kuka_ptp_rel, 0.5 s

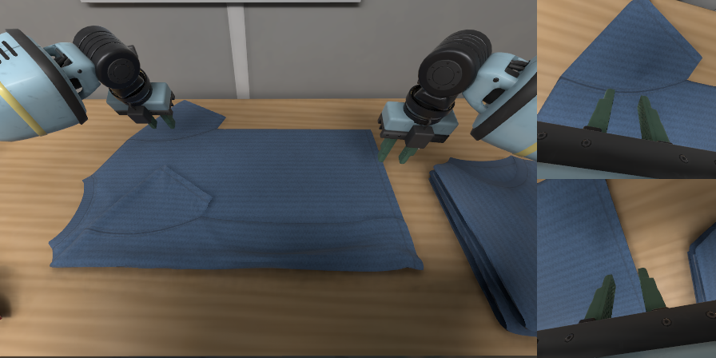R joints 105 45 -72 94 76 -95 54, 569 -262 870, 9 0 -100, -12 -99 -1, 33. L joints 114 38 -85 80 70 -73 43, 678 252 868, 38 0 -93, -1 -100 0, 33. Torso joints 364. Base. Head 0 52. Camera 204 0 1258, 62 0 -79, 0 -100 0

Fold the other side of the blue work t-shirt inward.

R: PTP_REL {A1 2.35, A2 -9.56, A3 -3.08, A4 -18.70, A5 -4.05, A6 7.92, A7 -11.66}
R: GRIP(37.5)
L: PTP_REL {A1 -1.22, A2 -9.57, A3 -0.85, A4 -19.40, A5 -2.72, A6 11.46, A7 -7.12}
L: GRIP(36.3)
